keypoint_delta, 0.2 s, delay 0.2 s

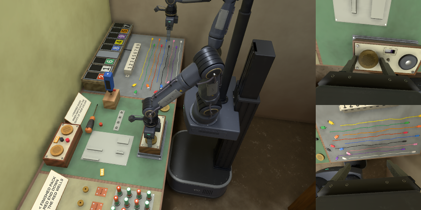R 87 798 1381, 0 100 0, 17 0 99, 110. L -16 987 714, 1 100 0, 15 0 99, 68. Base. Camera 1890, 1 72 69, 100 -2 0

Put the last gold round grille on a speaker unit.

R500500500 L508471528497500500503500499 B500500500
